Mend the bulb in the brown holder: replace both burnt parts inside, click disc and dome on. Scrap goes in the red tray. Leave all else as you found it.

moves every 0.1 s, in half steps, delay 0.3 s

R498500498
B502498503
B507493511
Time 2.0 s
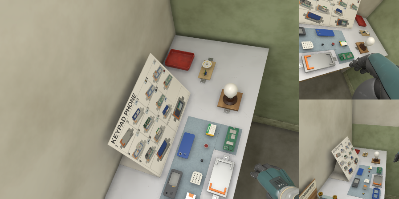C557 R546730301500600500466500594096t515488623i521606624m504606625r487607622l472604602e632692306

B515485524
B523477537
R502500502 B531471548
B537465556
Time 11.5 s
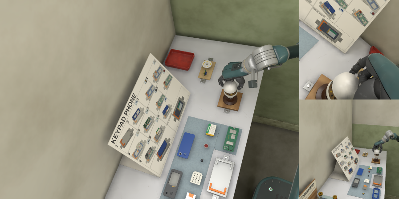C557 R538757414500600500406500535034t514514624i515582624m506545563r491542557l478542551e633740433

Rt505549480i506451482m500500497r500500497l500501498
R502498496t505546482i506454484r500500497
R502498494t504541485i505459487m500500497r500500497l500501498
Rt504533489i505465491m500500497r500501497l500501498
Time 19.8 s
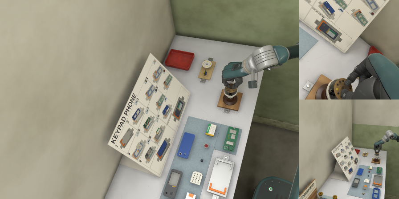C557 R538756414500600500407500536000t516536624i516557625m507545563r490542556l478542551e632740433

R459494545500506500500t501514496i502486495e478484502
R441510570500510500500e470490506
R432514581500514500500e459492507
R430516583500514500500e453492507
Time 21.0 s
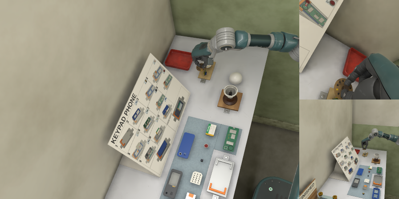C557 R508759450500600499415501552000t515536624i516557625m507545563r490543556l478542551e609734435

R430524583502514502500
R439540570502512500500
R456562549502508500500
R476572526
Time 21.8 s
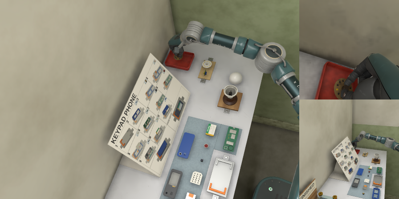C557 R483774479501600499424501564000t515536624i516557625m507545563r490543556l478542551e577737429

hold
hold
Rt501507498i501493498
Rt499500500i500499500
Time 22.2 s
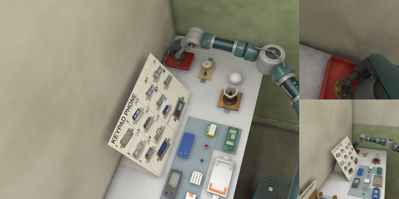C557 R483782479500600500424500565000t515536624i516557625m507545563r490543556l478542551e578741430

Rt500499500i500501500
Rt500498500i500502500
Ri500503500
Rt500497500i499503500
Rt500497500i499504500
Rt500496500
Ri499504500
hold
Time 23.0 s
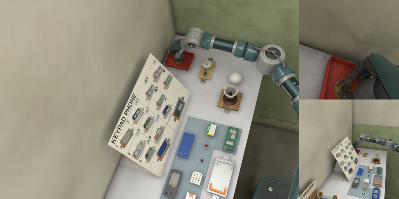C557 R483782479500600500424500565004t515533624i516559625m507545563r490543556l478542551e578741430

R502494498t500497501i499504501
R502478498t501496501
R505452492t501503500i500498500m500499511r500497510l501497509
R509422485t500501500i500499500m500499507r500498507l501497506
R524414468500496500500t500506500i501494500m499499509r500498509l501498507
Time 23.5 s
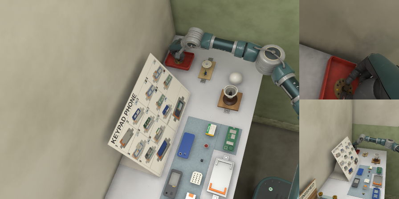C557 R483782480500600500424500565009t514530624i515564625m507545563r490543556l478542551e577741430

R544428445500492500500t500503499i501497499r500500503e559470516
R563454426500488500500t500508498i501492498m500500501r500500501l500500501e588482524
R572472415500486500500t500501500i500499500m500500501r500500501l500500501
R574484411500486500500t500503499i500496499m500501500r500500499
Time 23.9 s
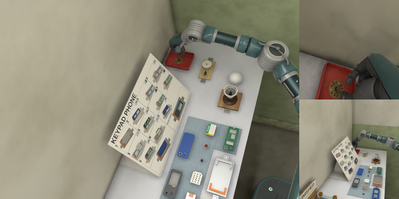C557 R488766474500600500422500563003t515534624i516560626m506543573r490540565l479539559e584734431

R573486409500486498500t501507498i501492498m500500497r500500497l500500498
R573486409498486498500t500499500i500501500m500500501r500500501l500500501
R573486409498486498500t500502500i500499500m500499500r500500501l500500499
R574486411498486500500t499496502i499505502m500500502r500500502l500500501
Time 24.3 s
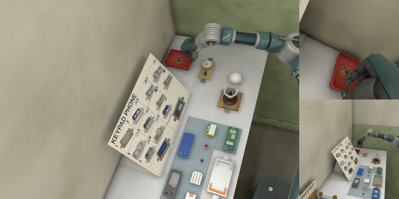C557 R501762459499600501417499556000t515537623i516556624m506544573r490540565l479539559e599734434

R574486411498486500500t500501500i500499500
R575486409498486498500t500497501i500503501
R573486409498486498500
R570488413498488498500
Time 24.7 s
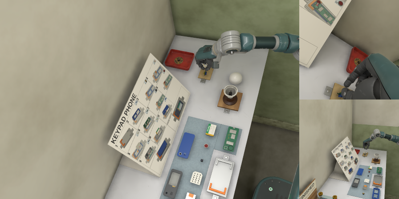C557 R516759441499600501412499548000t515538624i516556625m506543573r490540566l478539559e614736435

R568488417498488500500
R557490428500488500500
R542492447500492498500
R524494470498496498500
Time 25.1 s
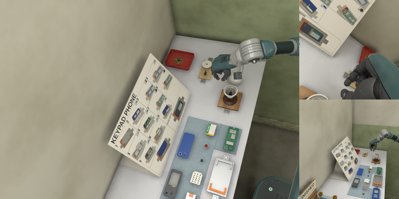C557 R531756423500600500408500540000t515536624i516557625m506543574r490540566l478539559e626739434

R509496485
hold
hold
hold
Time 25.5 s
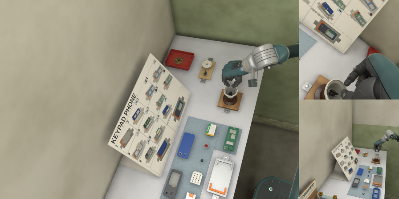C557 R538755414500600500407500536000t515536624i516558625m506543574r490540566l478539559e631740433

R500514496
R500530496
R500544498
R500548498
R500542496
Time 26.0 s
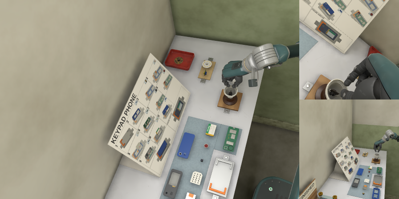C557 R538756414500600500406500535000t515536624i516558625m506543574r490540566l478539559e632740433

R502530496t500503500i500498500
R500516498t500505500i500495500
R500508498
Rt500504500i501495500
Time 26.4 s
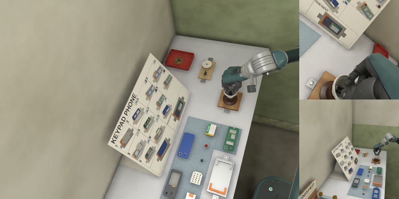C557 R538765414500600499406500535000t515536624i516558625m506543574r490540566l478539559e634743433

Rt500501499i500498499
Rt501505498i501494498m500500499r500500499l501500499
Rt501509496i502490495m500500497r500500497l501500497
Rt501512496i501493497
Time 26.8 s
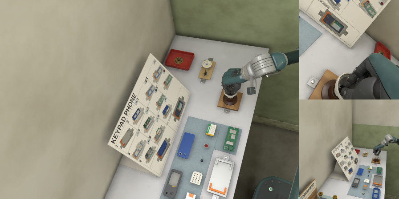C557 R538767414500600499407500535000t515539625i516554626m506543574r490540566l478539559e635744432

Rt501509497i501495497m500500497r500500497
R502496498t500503499i500497499m500500497r500500497l500500498
R502490498m500500497l500501498
R500480498m500500497r500501498
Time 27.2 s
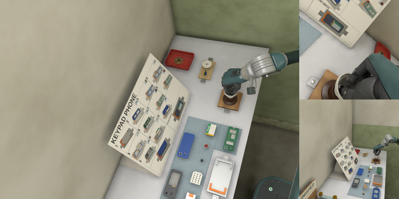C557 R538767414500600499406500535000t515540624i517552625m506544571r490540563l479539557e635744432

R500470496e496484498
R500462496e494482500
R500458498
R500462498
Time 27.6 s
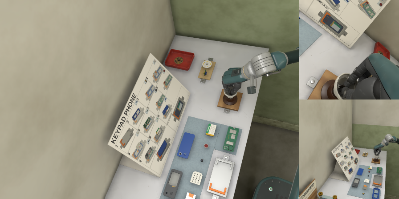C557 R538766414500600499406500535000t515540624i516553626m506544568r490540560l479540555e635744433

R502474498
hold
hold
hold
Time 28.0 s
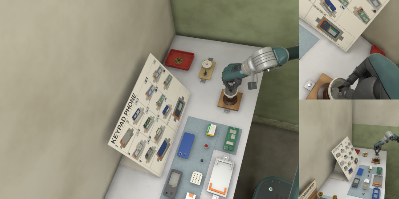C557 R538758414500600499406500535000t515540624i516553626m506544567r490541560l479540554e633740433

R498484500
R494472506502502500500
R472482532502506500500
R452502561500510500500
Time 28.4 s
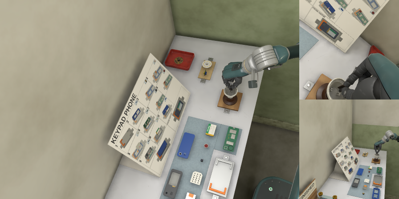C557 R538757414500600499406500535000t515540624i516553626m506544567r490541560l479540554e633740433

R436516582500512500500
R434516588500514500500t502504499i501495498
R432516587502516500500t502505499i501494498r500501499
R431516589502516502500t501506498i501493497m500501499l500501499e450488504
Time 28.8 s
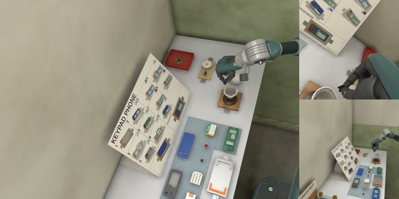C557 R531754423500600499408500540000t515540624i516553626m506544567r490541560l479540554e628738434

R431516589502514502500t501508498i501493497m500501498r500501498l500501498
R431514589502514502500i501491497m500500497r499501498
R431516589502516500500t501509497m500500497r499501498l500501498
R431518589502516500500i502490496r500501498
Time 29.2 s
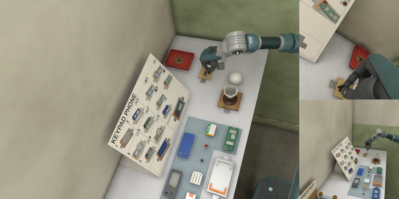C557 R517758442501600499413501549000t515540624i516553625m506544566r490542559l479541554e618736435

R431518589502516502500m500501499r500501498
R432522585502514502500
R443540572502512502500
R456560555502510500500
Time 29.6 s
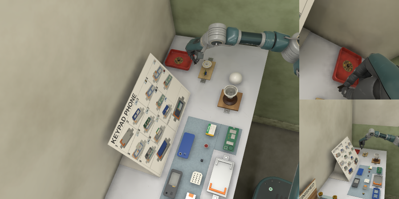C557 R503762461501600499419501558000t515541624i517553625m506545563r490543557l478542552e604734435

R476566532
R491558511
R500540500e504512502
R500524498
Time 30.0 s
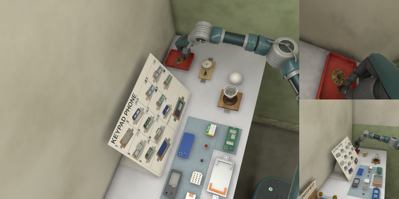C557 R492772475501600499424501565000t515541624i517553625m506545563r490543556l478542551e589736433

R500510498
hold
hold
Rt501504499i501495499
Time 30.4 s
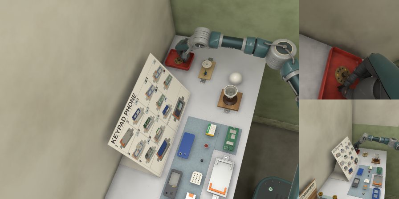C557 R491779476500600500424500565000t515541624i517553625m506545563r490543556l478542551e588739433

Rt500499500i500499500
Ri500501500
Rt500498500i500502500
Rt500498500i500503500
Rt500497500i499503500
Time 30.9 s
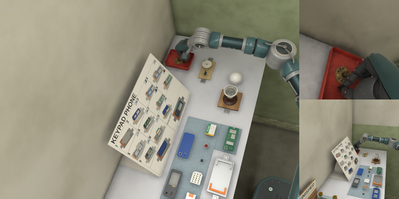C557 R491779476500600500424500565000t515540624i517553626m506545563r490543556l478542551e588739433

Rt500495500i499505499
Rt500495500
Rt500496500
hold
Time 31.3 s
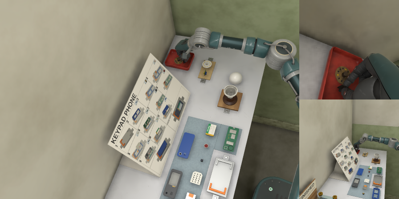C557 R491780476500600500424500565000t515539624i517555625m506545563r490543556l478542551e588739433

R500492496t501497501i500501501m500498503r500498503l500498503
R500484496t500499501m500499503r500497504l500499503
R502468496i499501501m500499507r500498506l500499504
R504450494m500500505r500499503
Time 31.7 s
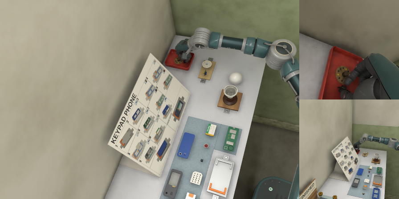C557 R491780476501600500424501565004t515534624i516559624m506545563r490543556l478542551e588739433

R515438483502496502500t500502500i500498500m500500507r500500506l501498505
R532438466500486500500t500507498i501493498m500500504r500500503l501499503
R554452450500478500500t500503500i500497500m500500504r500500503l501499503
R569474435500470500500t500503499i500497499m500500501
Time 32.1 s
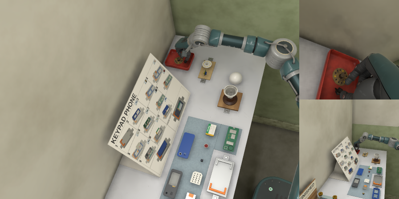C557 R491774476500600500424500565005t515532625i516561626m506543569r490540562l478541555e588737433

R575494429500468500500t501505498i501495498m500500498r500500499l500500499
R571498431500470500500t500499500i500501500m499500500r500500501l500500501
R558500442500474500500m500500501l500500501
R541500457498480500500
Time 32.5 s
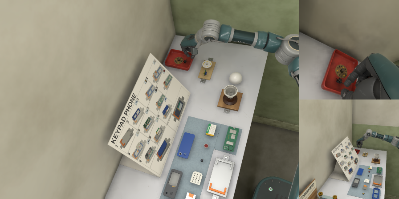C557 R501765467500600500415500553000t515537624i516557625m506543574r490540565l479539559e600736435

R524502474498488498500
R511502489
hold
hold
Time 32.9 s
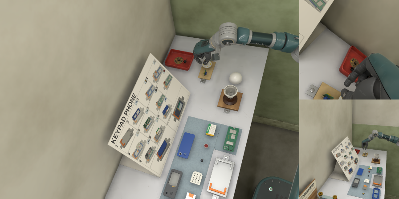C557 R513765455499600501407499537000t515536624i516557625m506544574r490540566l478539560e615739436

R502512496
R502530494
R502548494
R502554494
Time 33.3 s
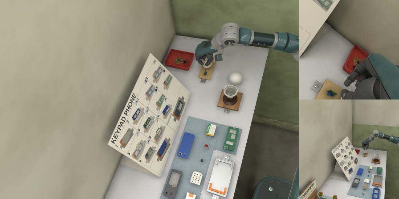C557 R514765454500600500406500535000t515536624i516557625m506544574r490540566l478539560e616739436

R500546496
R500530496t500502500i500499500
R500516496t500504500i500496500
R502508498
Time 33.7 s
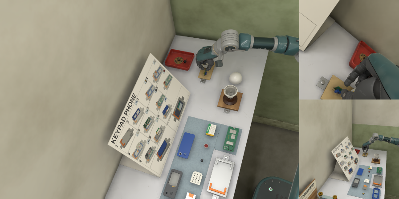C557 R515775453500600500406500535000t515536624i516557625m506544574r490540566l478539560e618742436

Rt500504500i501496500
Rt500503500i501496500
R500498496t500500499i500499500
Rt500504498i500495497m500500498r500500498l501500498
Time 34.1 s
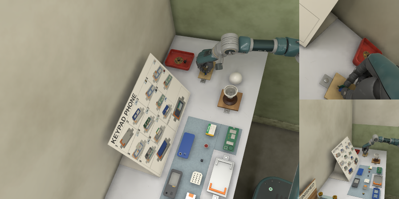C557 R515779453500600500406500535000t515539624i516554625m506544574r490540566l478539560e618743436

Rt501507497i501492496m500500497r500500497l501500497
Ri501493497m500500497
Rm500500497r500500497l501500497
R500492498m500500497r500500497
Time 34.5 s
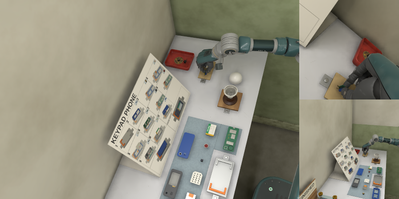C557 R515779453500600500406500535000t515539624i516553625m506544573r490540565l479539559e618743436

R500486498m500500497l501500498e498492500
R500478498m500500497r500500497l500500498e502486498
R502476496e502490498
R502474496m500500497r500501497l500500498
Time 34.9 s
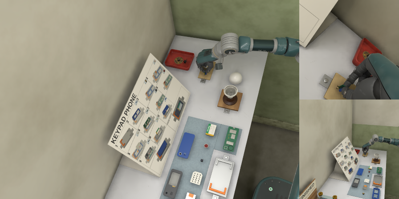C557 R515778453500600500406500535000t515540623i517553625m507544569r490540562l479539556e618743436

R500476498
R500482498m500500497r500501498l500501498
hold
hold
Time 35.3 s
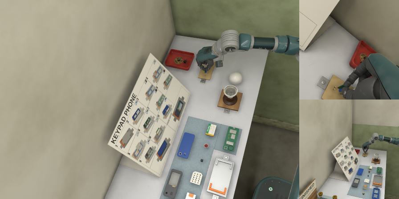C557 R515773453500600500406500535000t515540623i517553625m507544566r490540559l479539553e618741436

Rm500501498r499501499l500501499
R500498498
R500484498
R505468492r500502499l500501499
R516454471496502502500
